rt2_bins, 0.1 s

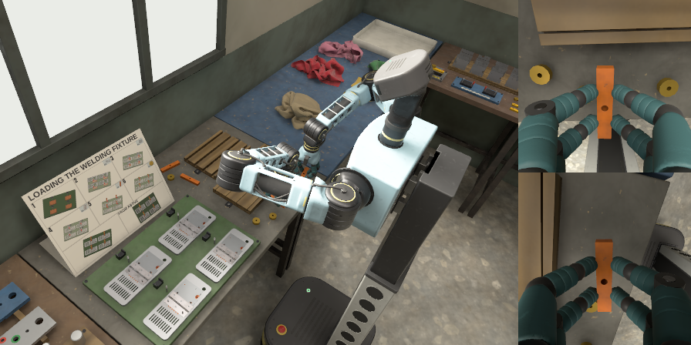R 327 -169 47, 0 0 -100, -98 -21 0, 11, tips 19 -14 130, 19 13 130, -19 13 131, -19 -14 131. L 337 15 49, 1 -1 -100, -4 -100 0, 11, tips 19 14 130, 19 -13 131, -19 -13 131, -19 14 131. Base. Camera -69 912 1139, 34 -62 -70, -82 -57 10

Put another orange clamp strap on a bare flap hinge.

0 128 141 131 128 128 160 255 128 128 128 128 128 128 128 128 128 128 128 128 127 147 130 128 128 129 255 128 128 128 128 128 128 128 128 128 128 128 128 128 128 128
